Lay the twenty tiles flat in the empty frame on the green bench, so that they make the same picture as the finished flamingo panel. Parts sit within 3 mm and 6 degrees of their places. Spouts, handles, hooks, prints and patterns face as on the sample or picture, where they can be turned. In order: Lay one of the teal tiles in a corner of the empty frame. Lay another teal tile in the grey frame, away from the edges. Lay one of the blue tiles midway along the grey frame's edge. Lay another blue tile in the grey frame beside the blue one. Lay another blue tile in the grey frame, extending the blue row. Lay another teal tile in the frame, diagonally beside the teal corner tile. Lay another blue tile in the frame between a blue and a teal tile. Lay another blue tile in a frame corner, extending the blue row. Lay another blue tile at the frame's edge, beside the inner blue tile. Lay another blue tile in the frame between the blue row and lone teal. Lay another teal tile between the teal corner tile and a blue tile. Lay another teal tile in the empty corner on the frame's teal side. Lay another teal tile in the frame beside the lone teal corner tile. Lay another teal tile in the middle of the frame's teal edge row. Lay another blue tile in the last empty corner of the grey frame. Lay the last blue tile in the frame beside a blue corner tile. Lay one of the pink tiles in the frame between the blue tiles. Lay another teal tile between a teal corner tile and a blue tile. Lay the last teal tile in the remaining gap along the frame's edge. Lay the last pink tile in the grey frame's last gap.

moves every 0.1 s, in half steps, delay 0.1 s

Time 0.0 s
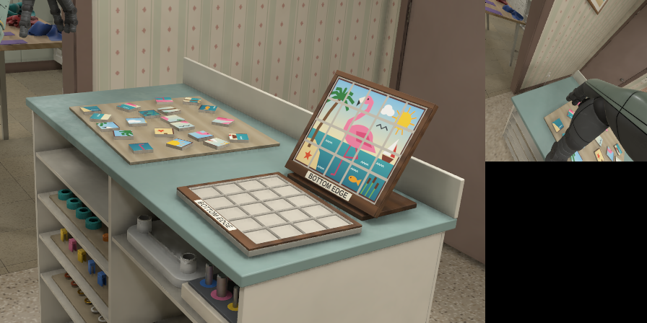C520 R374593723500600500554500584115t519487648i527625649m505626650r484626645e356595634

hold
Rm500498500
Ri497500500m500477498r500488501
Ri495500500m501448482r500451492
Ri493500499m502437455r502431465
Rm502456451r503443438
Rm502482466r504475447
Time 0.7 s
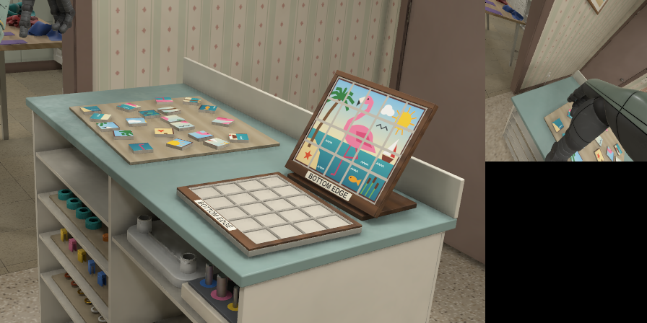C520 R374593723500600500554500584086t519487647i521622649m506562617r484561622e356595634

Rm501496487r501495472
Rm500498492
Rm500500494
R500506500m500500496
R500520500e500518500
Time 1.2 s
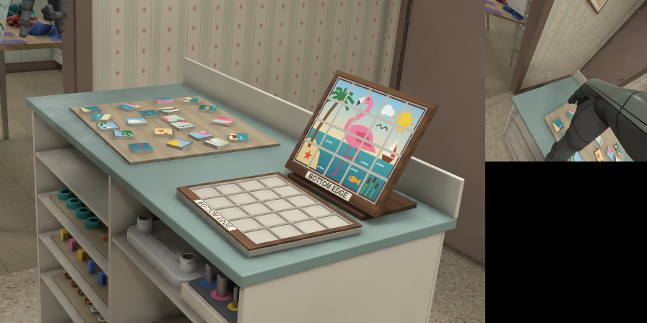C520 R374593723500600500554500584081t520487647i520621650m508553590r487548580e356596633

R500536500e500536500
R500544500e500544500
R500540500e500542500
R500530500e501536503
R500516500e501520503
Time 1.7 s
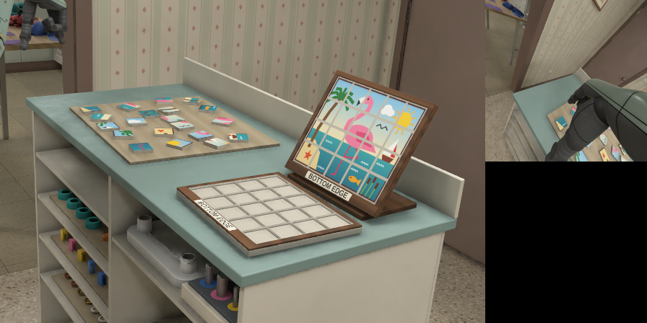C520 R374604723500600500554500584081t520487647i520621650m508553590r487548580e356606633

hold
hold
R501500498
hold
R500500500
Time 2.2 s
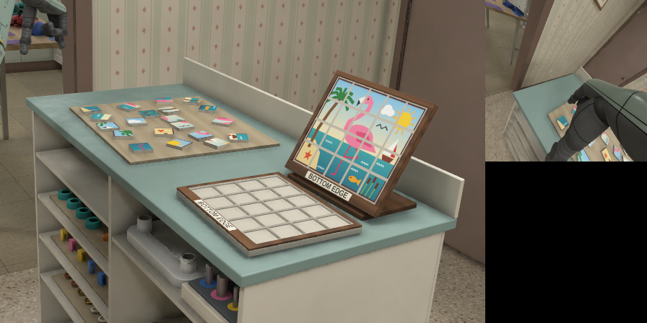C520 R374604723500600500554500584081t520487647i520621650m508553590r487548580e356607634

B500500496
B500500488
B500500478
R503500499 B499500469
R504500498 B499500460
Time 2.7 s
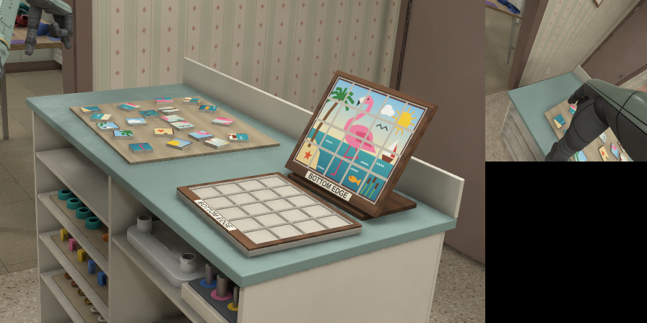C520 R381605722500600500558500582081t520487647i520621650m508553590r487548580e361607632

B499500453
R503500499 B499500447
B499500442
B499500438
B498500437
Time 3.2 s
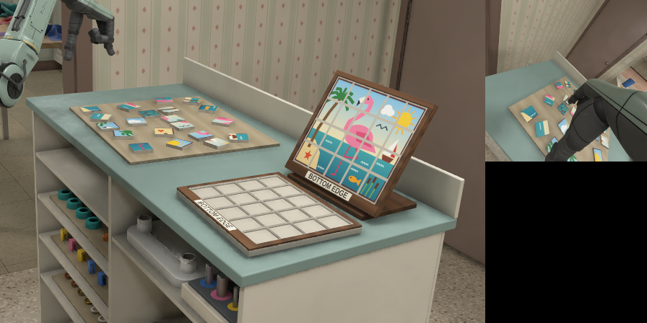C520 R415605709500600500573500569081t520487647i520621650m508553590r487548580e377607626

B498500436
B499500437
B499500441
R500500500 B499500445
B499500450
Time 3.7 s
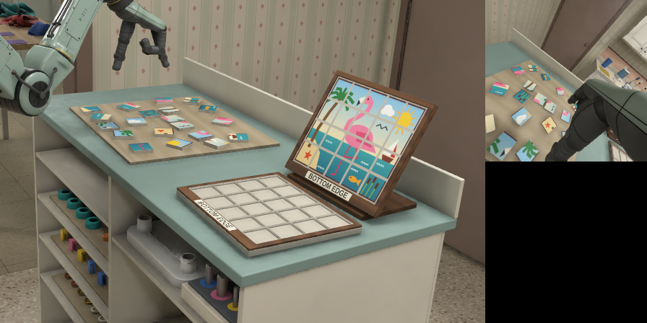C520 R450605686500600500587500550081t520487647i520621650m508553590r487548580e394607614

B499500457
B499500465
R499500502 B500500473
B500500483
R498500503 B500500493
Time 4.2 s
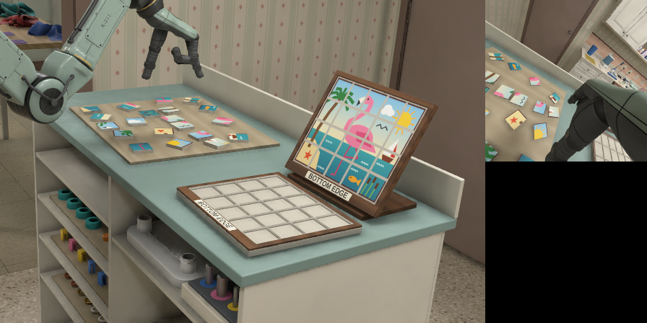C520 R468604669500600500593500537081t520487647i520621650m508553590r487548580e401607606

hold
hold
hold
hold
B501500499
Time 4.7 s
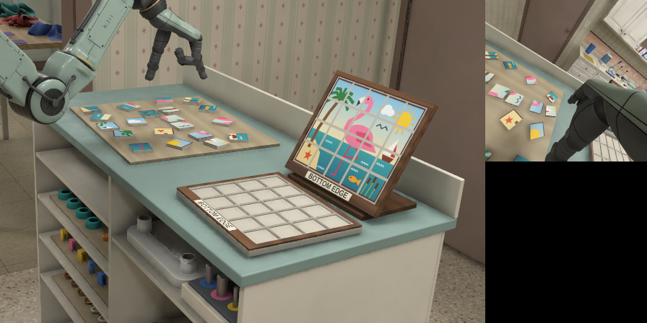C520 R468604669500600500593500537081t520487647i520621650m508553590r487548580e401607606

B506500493
B517500480
B530499465
R510506499 B540498453
R511506497 B545498449
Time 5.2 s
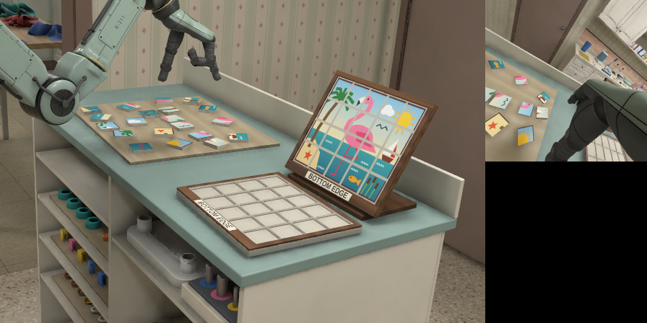C520 R485604661501600500596499529081t520487647i520621650m508553590r487548580e418607604

B545498450
B540498455
B531499463
B519499478
hold
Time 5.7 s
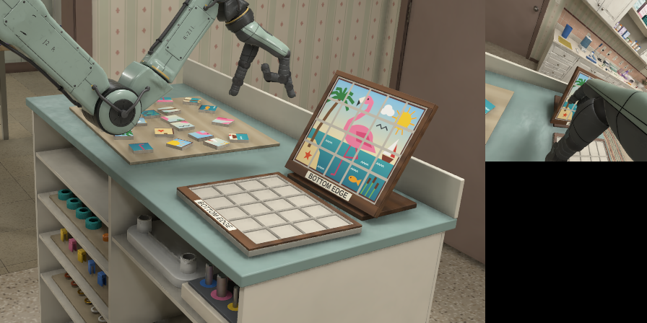C520 R524605641499600500599501513081t520487647i520621650m508553590r487548580e444607596

R492496505
hold
hold
hold
R504502498
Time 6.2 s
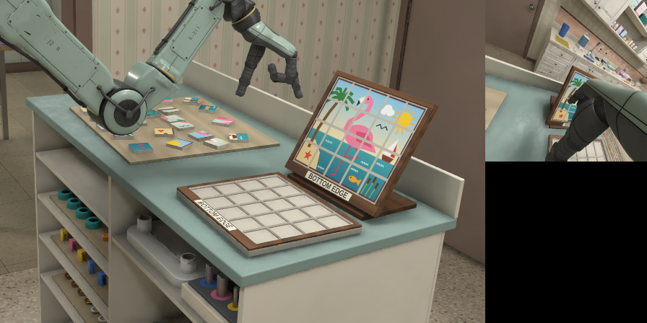C520 R524604641500600500599500513081t520487647i520621650m508553590r487548580e444607597

hold
hold
hold
hold
R497504505500498500500t500502500i500498500
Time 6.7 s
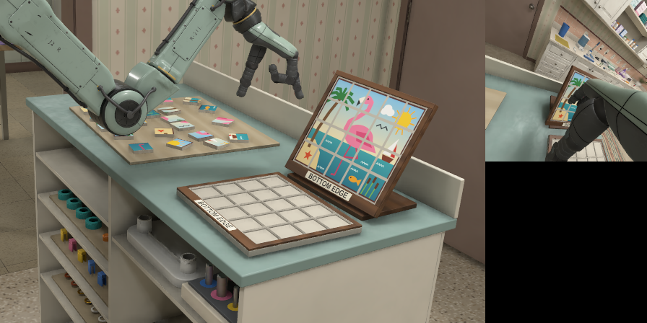C520 R524604640500600500599500513081t520487647i520621650m508553590r487548580e444607597

R488508512500492500500t500506501i500495500
R473514528500482500500t500508501i500493500
R459520548500472500500t500510501i500495499
R443528566500460500500t500510500
R433532579500452500500t500510500i500495499
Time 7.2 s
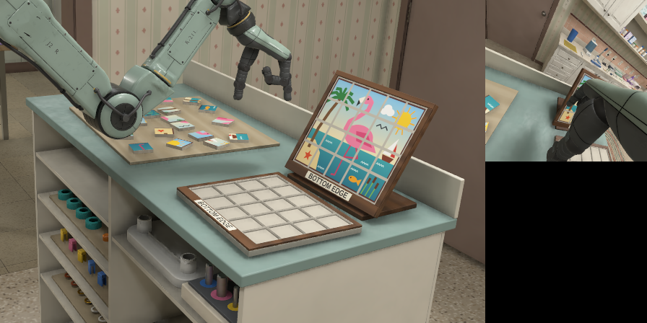C520 R517608648500600500596500529064t520498649i520610651m508553590r487548580e438610597

R428536583500450500500t500510500i500493500
R427540585502448501500t500509498i500491495
R426544584502448501500t500510491i500490489
R426546584502448501500t501511484i501491484
R427546585502448501500t501508485i500496492
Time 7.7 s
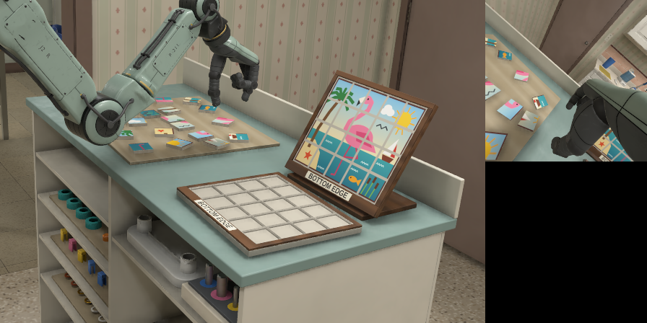C520 R497619671501600499571500571040t520515643i520595642m508553590r487548580e429614599

R427546585502450501500t501504492i501498495
R427544585502450501500t500502496i501498496
R427544585502448501500t500500499i500498497
R427540585502448501500i500500499
R427538585502448501500
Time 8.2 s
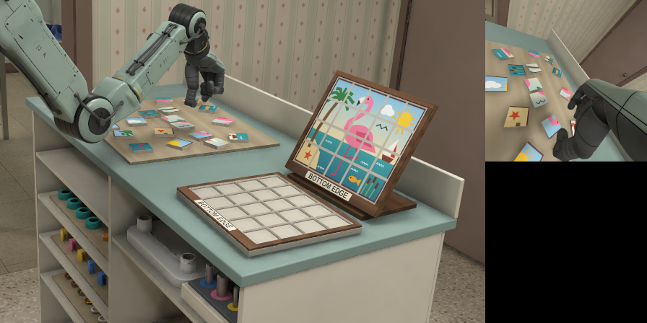C520 R477631694501600499529501596031t521522631i521591632m508553590r487548580e425613606

R427532585502448501500
R427528585502448501500
R426522586502448501500
R427518585502450501500
R433514579502454501500
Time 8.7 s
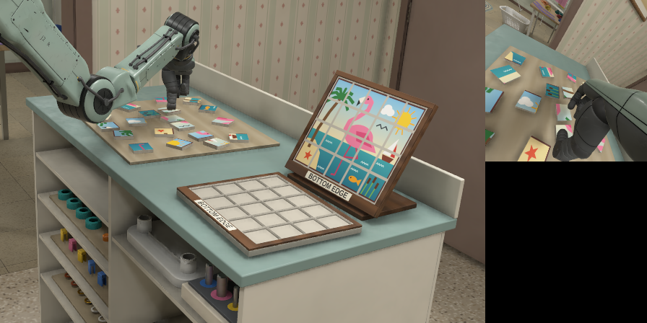C520 R456639717501600499480501598032t521521631i521591633m508553590r487548580e424603620

R441510570502458501500
R451508557503464502500
R464506544502474501500
R479504527502484501500
R490502513
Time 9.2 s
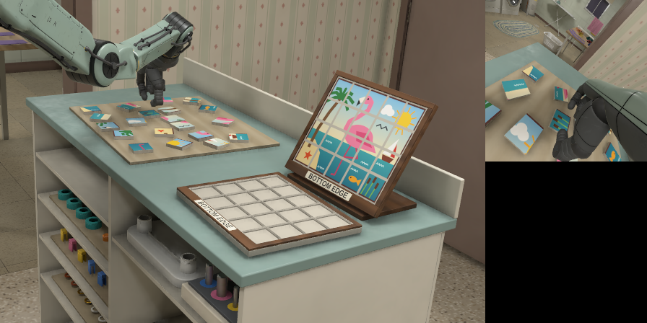C520 R443642733500600499449501586032t521521631i521591633m508553590r487548580e424589633

R496502502503498499500
hold
R501500498500500500500
hold
hold
